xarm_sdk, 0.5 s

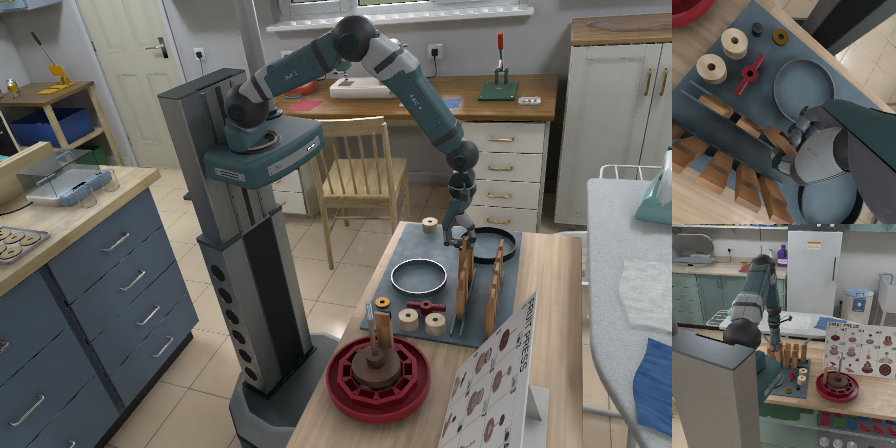R 607 151 943, 60 9 -80, -79 -12 -60, 0, tips 23 55 117, 22 67 93, 4 69 100. Base. Camera 1039 -834 1699, -57 63 -53, 79 59 -14
arm.set_servo_cartesian([607.5, 150.7, 942.9, -142.8, 0.0, -81.6])
arm.set_gripper_position(0)
arm.move_thumb(22.8, 54.9, 117.0)
arm.move_index(22.3, 66.6, 92.8)
arm.move_middle(4.3, 68.6, 99.6)
base.move(0.0, 0.0, 0.0)

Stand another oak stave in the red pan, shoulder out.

arm.set_servo_cartesian([600.1, 134.8, 1064.8, -142.6, 0.1, -83.4])
arm.move_thumb(24.7, 64.0, 111.7)
arm.move_index(22.2, 65.3, 93.7)
arm.move_middle(4.5, 67.7, 99.6)
base.move(-0.1, 0.0, 0.0)
